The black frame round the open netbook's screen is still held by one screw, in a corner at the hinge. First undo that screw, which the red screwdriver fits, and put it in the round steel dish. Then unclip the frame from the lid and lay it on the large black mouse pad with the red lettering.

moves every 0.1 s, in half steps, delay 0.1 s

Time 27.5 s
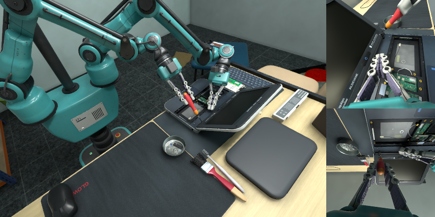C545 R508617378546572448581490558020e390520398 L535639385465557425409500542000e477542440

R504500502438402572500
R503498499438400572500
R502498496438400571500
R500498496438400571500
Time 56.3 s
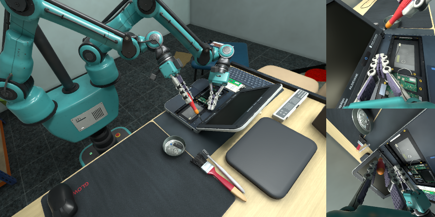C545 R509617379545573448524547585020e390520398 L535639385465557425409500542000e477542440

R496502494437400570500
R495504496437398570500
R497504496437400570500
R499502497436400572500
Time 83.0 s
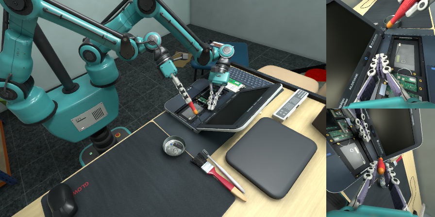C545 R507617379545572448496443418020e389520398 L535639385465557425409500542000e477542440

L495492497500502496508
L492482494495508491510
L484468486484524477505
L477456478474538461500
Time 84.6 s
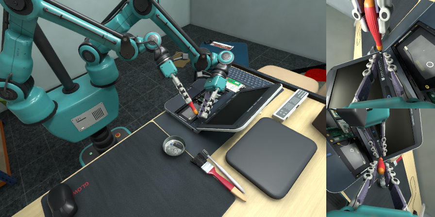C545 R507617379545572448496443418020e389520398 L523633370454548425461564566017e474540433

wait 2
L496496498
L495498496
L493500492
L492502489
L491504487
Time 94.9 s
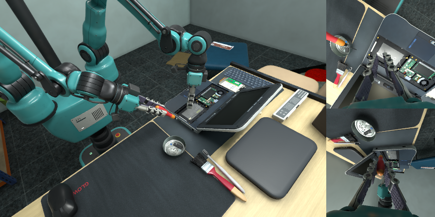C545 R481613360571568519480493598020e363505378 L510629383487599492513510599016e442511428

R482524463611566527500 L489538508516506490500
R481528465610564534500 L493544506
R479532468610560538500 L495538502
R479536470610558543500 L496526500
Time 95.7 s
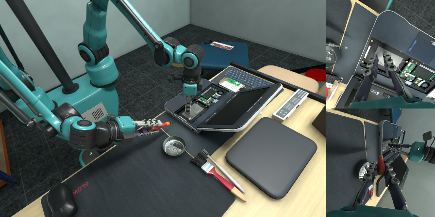C545 R474624349569553548556418511020e377517358 L509639385493600501516500599016e443514424

R476540491606546565500
R477540493605542569500
R477540498598536570500
R478542499587532565500
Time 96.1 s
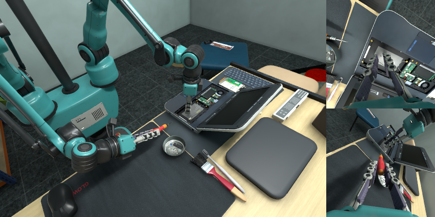C545 R471631348566544561575455452020e383527348 L509639385493600501516500599016e444514424

R482550500565522550500
R488556503542514533500
R491552500523506517500
R494544499
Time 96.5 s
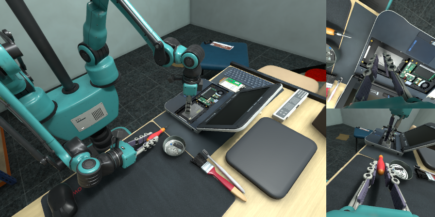C545 R468640348563538568574496433020e388537341 L509639385493600501516500599016e444514424

R494530499
R496518500499500502510
hold
hold
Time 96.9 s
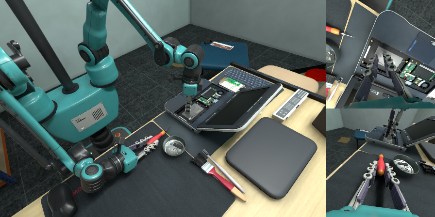C545 R468645348563536569574500433020e391544338 L509639385493600501516500599016e444514424

hold
hold
hold
L497502501499500497500
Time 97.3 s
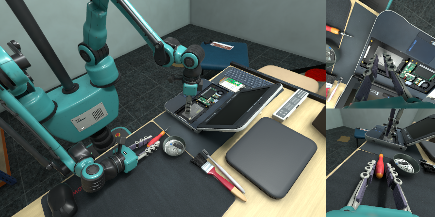C545 R468646348562538568574500433030e391544338 L509639385493600501516500599016e444514424

L498508499499502497495
L498516499500502496500
L500522500500504496500
L499522502
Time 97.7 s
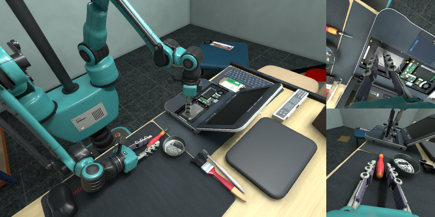C545 R468646348562538568574500433030e391543338 L509641385494600501517500599013e444514423

L499516502
L497510501
hold
L498502499
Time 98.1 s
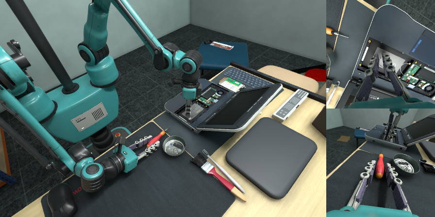C545 R468646348562538568574500433030e391543338 L509644385495600501518500598011e446515422

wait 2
L498502499500500500495
L498502499500500500495
L498502499500500500495
L498500499500500500494
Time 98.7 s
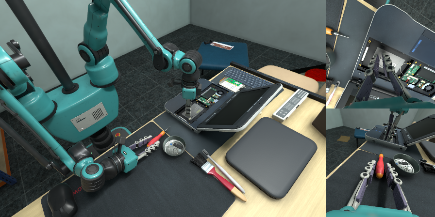C545 R468646348562538568574500433030e391543338 L509644385496600501518500598004e446515422

hold
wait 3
L498496499
L498488499
L497474501
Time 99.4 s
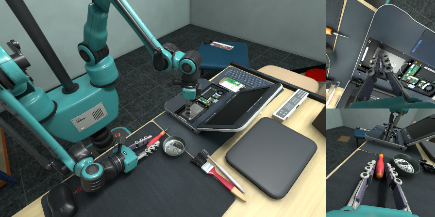C545 R468646348562538568574500433030e391543338 L509644385496600501518500598003e446515422

L497458501
L496450503
L497450501
L497464501
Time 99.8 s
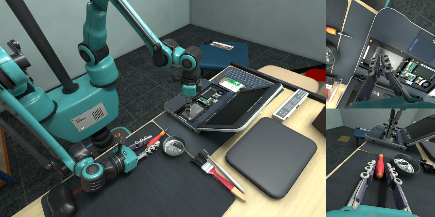C545 R468646348562538568574500433030e391543338 L509639385496600501518500598003e443513424

hold
hold
hold
hold
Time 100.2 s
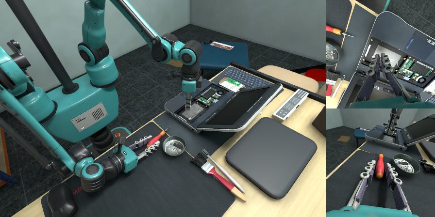C545 R468646348562538568574500433030e391543338 L509635385496600501518500598003e440512425

L491494482498492504500
L480494462498482508500
L466492431498468514500
L454490406497458521500
L444488388495450524500
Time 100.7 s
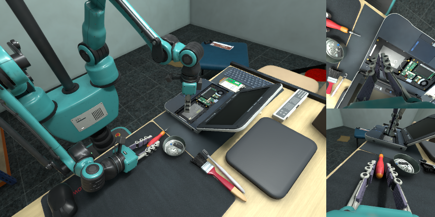C545 R468646348562538568574500433030e391543338 L507635380492600500510501600003e441512423

L443488381494446528500
L441488380494446528500
L443490381494446528500
L448502394495454524500
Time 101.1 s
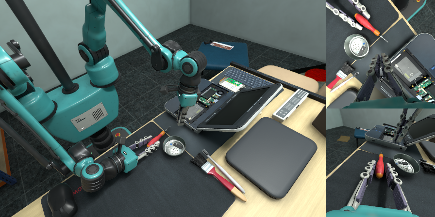C545 R468646348562538568574500433030e391543338 L498633361479597494480502598003e442515417

L455516411496464518500
L467534434497478512500
L475548453497488505500
L487548472
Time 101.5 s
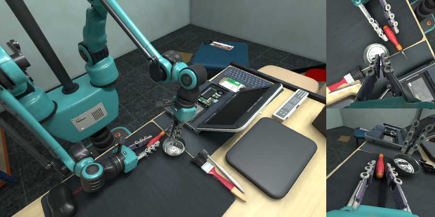C545 R468646348562538568574500433030e391543338 L490636345470594486459500591003e444520410

L492538485
L494524493
L496514498
hold
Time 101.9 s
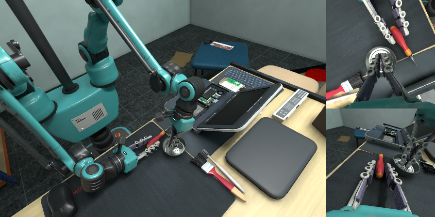C545 R468646348562538568574500433030e391543338 L489643341469594485457500590003e447524406

hold
hold
hold
L497498501500500500510
L497498501500500500505
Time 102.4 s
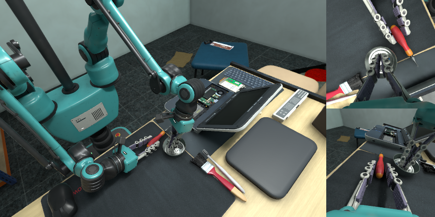C545 R468646348562538568574500433030e391543338 L489644341469594485457500590003e447524406

hold
hold
hold
hold
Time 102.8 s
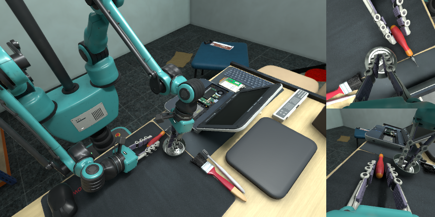C545 R468646348562538568574500433030e391543338 L488644341469594485457500590011e447524406

hold
hold
L500488500
L499476502500500500505
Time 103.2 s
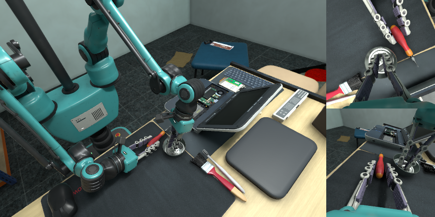C545 R468646348562538568574500433030e391543338 L488644341469594485457500590011e447524406

L504454506
L508438511500500500508
L511438514
L512448512
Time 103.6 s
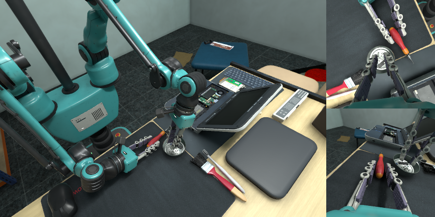C545 R468646348562538568574500433030e391543338 L490637342469594485457500590020e445522408

L507468508
L505482504
hold
hold
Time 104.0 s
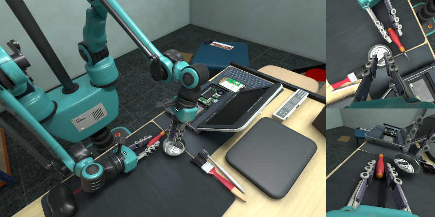C545 R468646348562538568574500433030e391543338 L491632343469594485457500590020e444519411

hold
R497494501 L500494504497494501500
R497488501500500500505 L506492507495488502497
R500474500 L513486515491476505500
R502456501498502499510 L523480522487464509495
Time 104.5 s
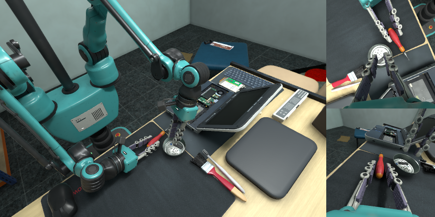C545 R468646348562538568574500433030e390543338 L491632343469594484455500589020e444519411

R513438501494504499500 L532474530482448514500
R523428502487508500500 L540468536478436519500
R539424501479512503500 L543466540476430524500
R554426499471516504503 L547464542473430529495
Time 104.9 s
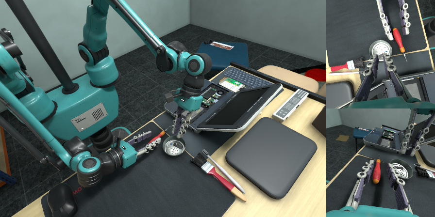C545 R470637347563540566573498431040e387535342 L497629348469589467433504574015e445516418

R567434498464520505500 L548464540471430533500
R577442496457522507500 L548464540472432537500
R580446498455524508500 L548464540472436542500
R583446497455524508500 L545464541470438546497
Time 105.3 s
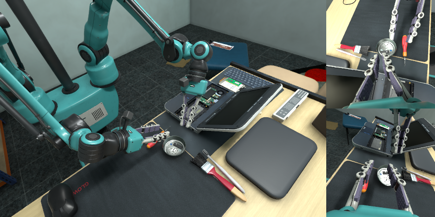C545 R480627347567554551566487426043e382522355 L505623354472577442409498541010e447515426

R583446497455522508500 L546466539469442547500
R585446498454522509503 L546466539467444551495
R585446498454522509500 L548468535468450554500
R587446498453522511500 L552468531469454552500
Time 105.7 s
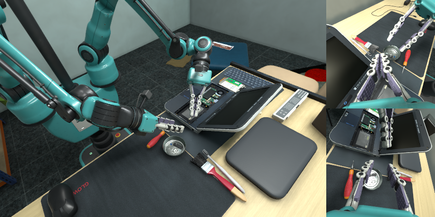C545 R494619346568569527558472424043e378515366 L513618361478558421403476510000e453517432

R587446498453520511500 L561470520472464546500
R587448498453520511500 L575472504476472537500
R587448498454520514500 L591474485483480527500
R589450498454520514500 L602478470490488517500
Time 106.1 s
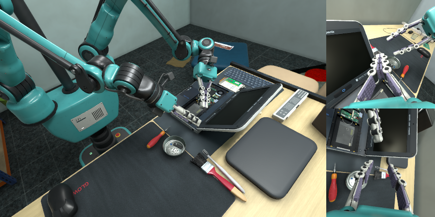C545 R509611346563577500553457427046e380514374 L523613364484538409413450494000e460523436

R589450498453520516500 L599482462
R589450498455520516503 L588484462
R587456498457520515500 L564486470
R582466499463518514500 L543488478
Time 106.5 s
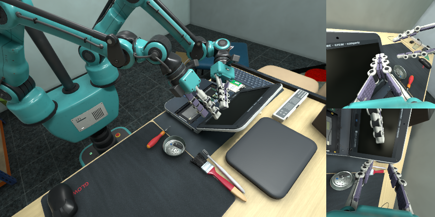C545 R524603345554580473551444435046e390520380 L540611359485533407418443492000e468530434

R577482496469514510500 L521492488
R569498495476510509500
R555514495485506504500
R542522495
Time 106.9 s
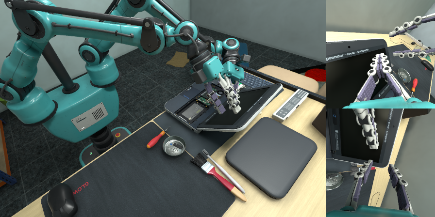C545 R537600345544577455550437441049e403533383 L546610356486533407418443492000e470533433

R529520496
R517514497498500499500
hold
hold
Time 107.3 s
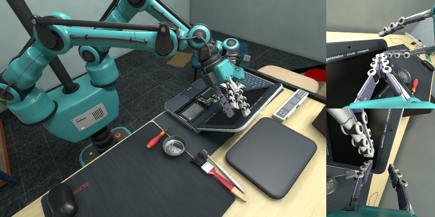C545 R544603344543576451550435443049e410543383 L546610356486533407418443492000e470533433

hold
R497496501
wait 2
R499498497 L499498497
R503502493500500500496 L500500496
R506506487 L502504490
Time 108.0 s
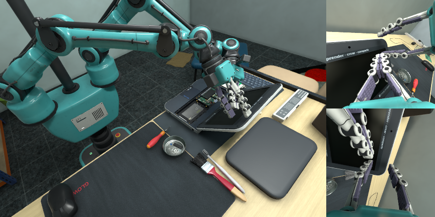C545 R544604344543576451550435443049e410544383 L546610356486533407418443492000e470533433

R508510484 L506508487500498500500
R507508485 L507508485
R504506491 L505508489
R503502495 L503504493
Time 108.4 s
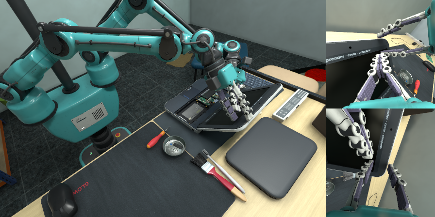C545 R546606341542576451550435443045e412547382 L547612354486533407418443492000e471535432

R499500497
hold
hold
R498498499500498500489
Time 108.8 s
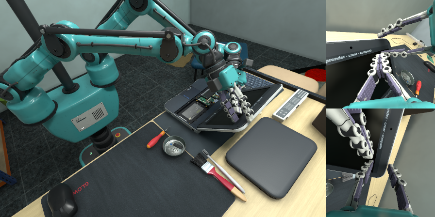C545 R546607341542576451550435443045e413548382 L548613353487533407418443492000e472536432

R498498499
hold
hold
hold
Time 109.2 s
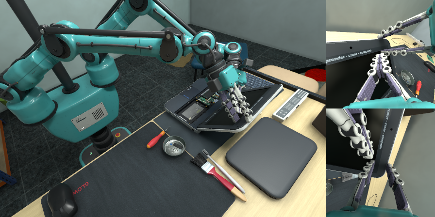C545 R547607341543576452551436443036e412548382 L548613353487533407418443492000e472536432

hold
R498498499501500498497
R498498499501500498497
hold
hold
R498498499498502499490
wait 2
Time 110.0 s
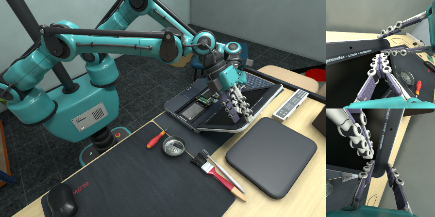C545 R547607341543576452551436443036e412548382 L548613353487533407418443492000e472536432

hold
R496496500 L498498499
R496494500 L499500497
R495492502 L500502496
R495492502 L500502496
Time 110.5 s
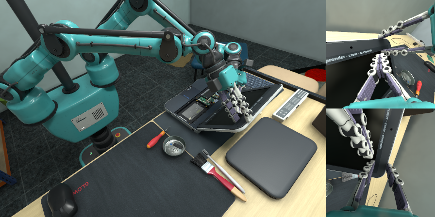C545 R546606341543576451551435443036e412547382 L548613353487533407418443492000e472536431

R494490504 L500502496
R493488506 L503504495
R493488506 L503506495
R493488506
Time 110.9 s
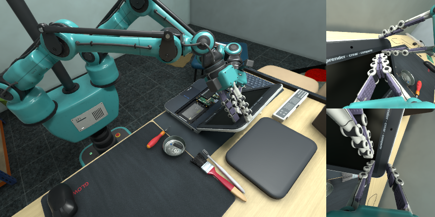C545 R546606341543576451550435443036e412547382 L548613353486533407418443492000e472537431

hold
hold
R494490504 L500504496
R495492502 L500502496
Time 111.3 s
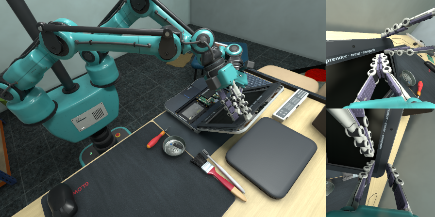C545 R546605341543576451550435443036e412546382 L549614352486533406418443492000e473538431

hold
R496494503
hold
hold
hold
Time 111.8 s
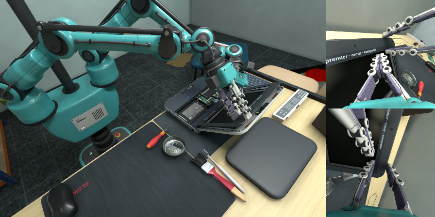C545 R546605342543576451550435443036e411546382 L549614352487533406418443492000e473538431

R496494500501500498504
L496496500
R495490502 L494492504
R494488504 L493490506
R493484506 L492486507
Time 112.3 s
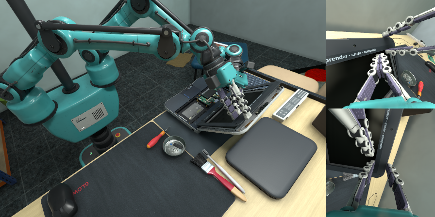C545 R545604342543576451550435443036e411545382 L549614352487533407418443492000e473538431

R493482506 L490482511
R489474508 L490470522
R489468510 L489458537500500500510
R486468511 L495442562
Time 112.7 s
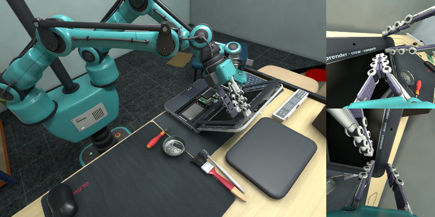C545 R545602343543576451550435443036e410543383 L548612354487533407418443491000e471536432

R489472508 L505432584500500500526
R491482505 L522430599
L538434608500500500519
L545442607
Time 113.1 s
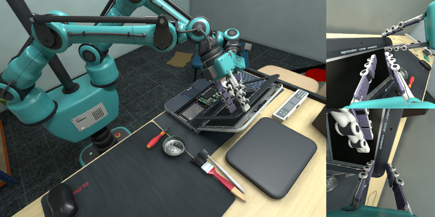C545 R543598344543576451550435443036e409541384 L549602366487533407418443491026e468530438

L547448599498500499507
L537460577
L524470553
L511482527
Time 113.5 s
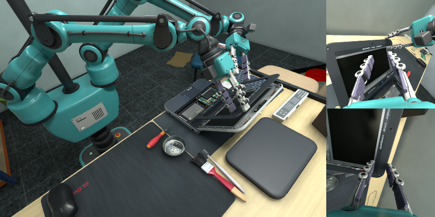C545 R543598344543576451550435443036e408541384 L557594383487533407418443491045e469531445

L503490512500500500500
hold
hold
hold
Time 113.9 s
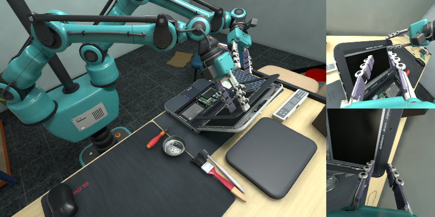C545 R543598344543576451550435443036e408540383 L559592386487533407418443491045e470531447

hold
hold
L496494500
hold
R496494500
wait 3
R480494486501500503500
R461492471505500504500
